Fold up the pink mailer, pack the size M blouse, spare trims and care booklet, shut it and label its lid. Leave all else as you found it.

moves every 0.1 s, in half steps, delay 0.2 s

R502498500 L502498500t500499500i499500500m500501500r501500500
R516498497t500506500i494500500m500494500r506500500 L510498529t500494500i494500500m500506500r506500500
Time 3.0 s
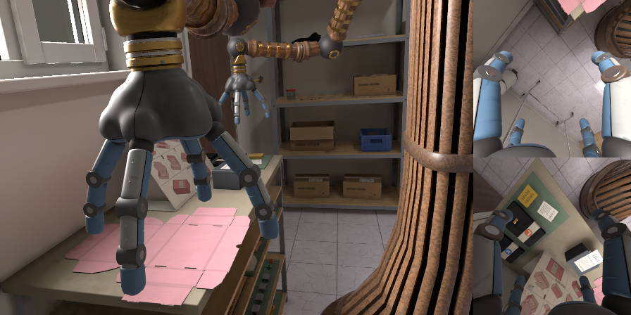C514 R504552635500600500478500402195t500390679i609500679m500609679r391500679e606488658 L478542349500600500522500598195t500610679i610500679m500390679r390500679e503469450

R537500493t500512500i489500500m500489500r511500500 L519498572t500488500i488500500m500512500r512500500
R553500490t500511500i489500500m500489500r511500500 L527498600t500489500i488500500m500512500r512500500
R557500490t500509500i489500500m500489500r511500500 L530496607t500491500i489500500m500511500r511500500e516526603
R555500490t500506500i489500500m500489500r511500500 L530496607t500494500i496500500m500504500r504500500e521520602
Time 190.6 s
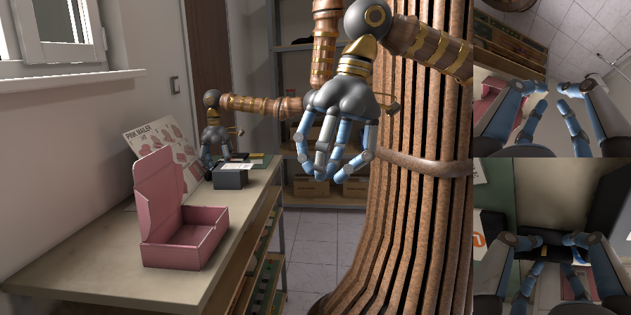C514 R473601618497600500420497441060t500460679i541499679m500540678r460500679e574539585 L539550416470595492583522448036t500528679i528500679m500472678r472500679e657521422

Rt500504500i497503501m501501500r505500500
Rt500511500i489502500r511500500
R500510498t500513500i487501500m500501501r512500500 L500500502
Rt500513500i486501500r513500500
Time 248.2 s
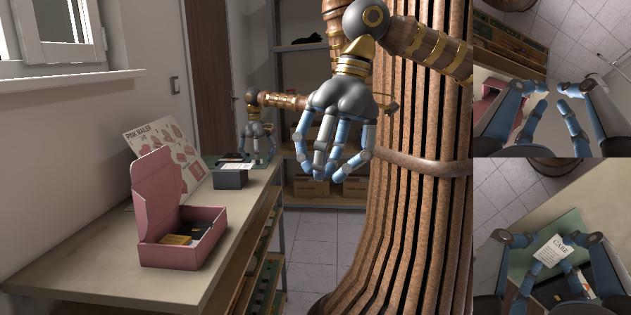C514 R517604648500600500400500505062t500454678i542500679m500536679r458499679e601538586 L539550417470595492583522448036t500528679i528500679m500472678r472500679e657521422

Rm500496499
Rr507501498
Rt500501500
hold
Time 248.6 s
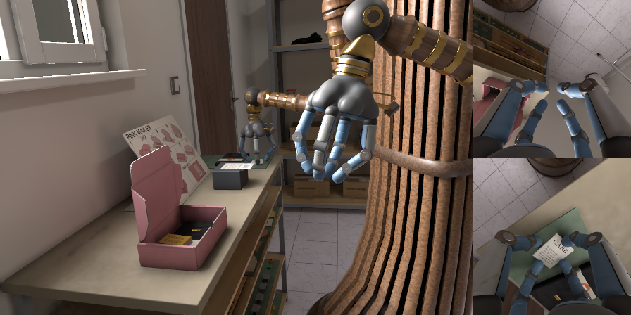C514 R518604648500600500400500505055t500459677i539500678m500533677r460499678e600538586 L539550417470595492583522448036t500528679i528500679m500472678r472500679e657521422

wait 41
R504500500
R504496500
R502488502
R502482502
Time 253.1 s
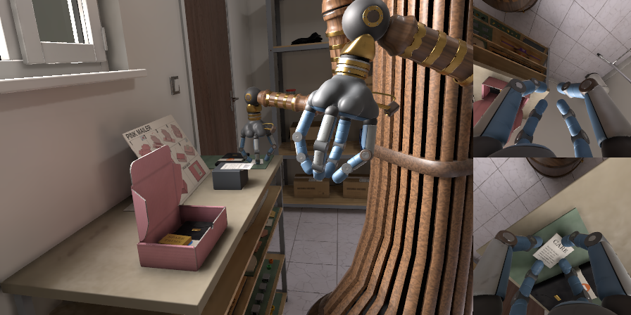C514 R518604648500600500400500505054t500460677i539499678m501533677r461500678e601538586 L539550417470595492583522448036t500528679i528500679m500472678r472500679e657521422

R502476500
R502468500m499498499
R502458502
R502454502
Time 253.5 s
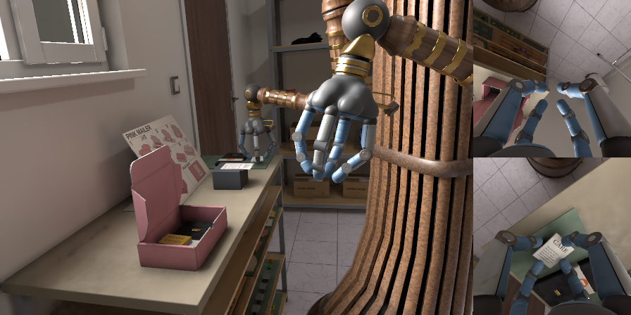C514 R518599648500600500400500505053t500460677i539499678m501533677r461500678e600538586 L539550417470595492583522448036t500528679i528500679m500472678r472500679e657521422

R502468500i494501498
hold
hold
hold
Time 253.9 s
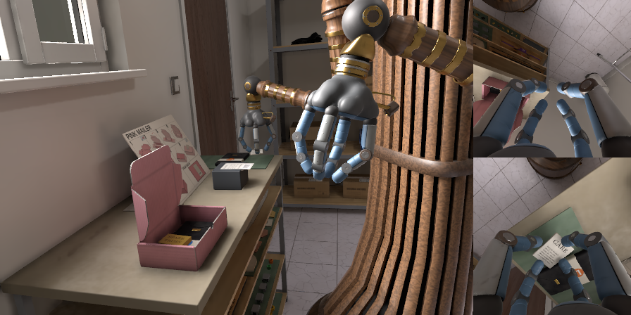C514 R518592648500600500400500505053t500460677i539499678m501533677r461500678e600538586 L539550417470595492583522448036t500528679i528500679m500472678r472500679e657521422

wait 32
R500496496500498502500
R498480474503488508500
R496462448507478513500
R497454436509474515500
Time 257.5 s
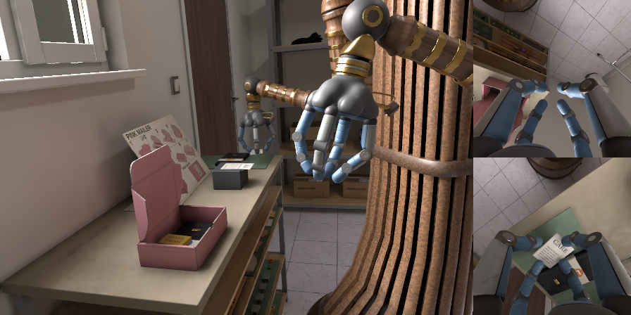C514 R517592647499600501400499504053t500460677i539499678m500533677r461500678e602537586 L539550417470595492583522448036t500528679i528500679m500472678r472500679e657521422

R495454433509472517500
R493458431509474517500
R489464429507478515500
R485476425503482510500
